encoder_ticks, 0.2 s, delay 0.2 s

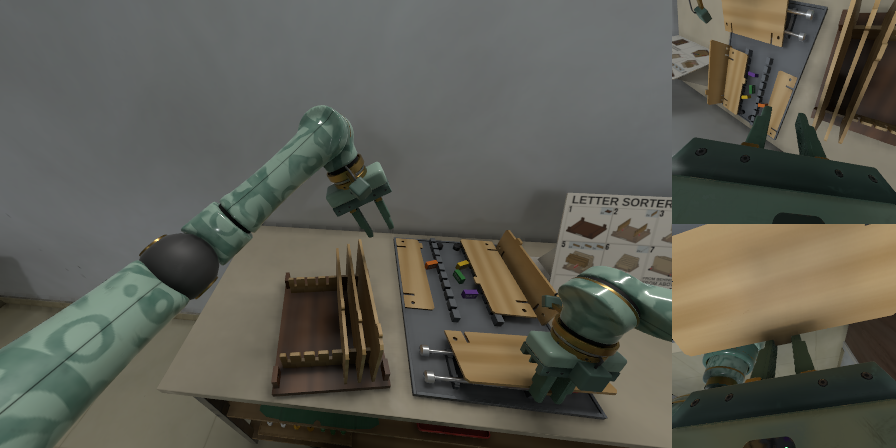R joints 105 81 -121 124 -120 94 -162, 301 -370 852, -27 3 -96, -7 -100 -1, 21. L joints 81 -2 -49 67 114 -117 -82, 541 -88 1033, -8 -50 -86, -2 87 -50, 34. Torso joints 294. Base. Head 0 39. Camera 170 0 1341, 78 0 -63, 0 -100 0
3238,2967,670,3460,683,3119,204,21,2970,2031,1492,2814,3348,715,1114,34,294,0,0,2048,2049,2492

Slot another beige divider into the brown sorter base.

3235,2911,743,3394,762,3243,184,0,2970,2031,1492,2815,3348,715,1115,34,294,0,0,2048,2049,2492
